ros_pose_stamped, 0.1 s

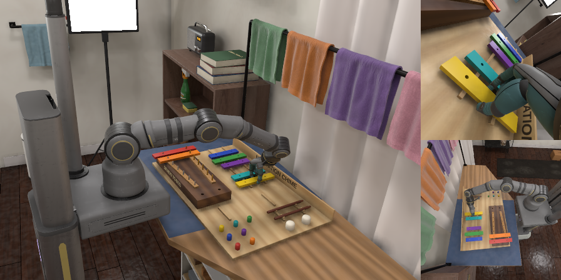R 585 4 30, 0 0 -100, 1 100 0, 16, tips 13 19 105, 12 58 106, 5 36 61. Base. Camera -250 -1035 838, 46 77 -44, 87 -49 4
pose: {position: {x: 0.5848, y: 0.0040, z: 0.0304}, orientation: {x: -0.003, y: -1.000, z: 0.001, w: 0.001}}
gripper: {position: 0.0155}
thumb: {thumb_x: 0.0125, thumb_y: 0.0189, thumb_z: 0.1047}
index: {index_x: 0.0125, index_y: 0.0578, index_z: 0.1058}
middle: {middle_x: 0.0054, middle_y: 0.0362, middle_z: 0.0612}
base: {forward: 0.0000, left: 0.0000, turn_left: 0.000}

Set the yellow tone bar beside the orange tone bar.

pose: {position: {x: 0.5850, y: 0.0043, z: 0.0374}, orientation: {x: -0.003, y: -1.000, z: 0.001, w: 0.001}}
gripper: {position: 0.0008}
thumb: {thumb_x: 0.0135, thumb_y: 0.0258, thumb_z: 0.1032}
index: {index_x: 0.0135, index_y: 0.0510, index_z: 0.1039}
middle: {middle_x: 0.0054, middle_y: 0.0362, middle_z: 0.0583}
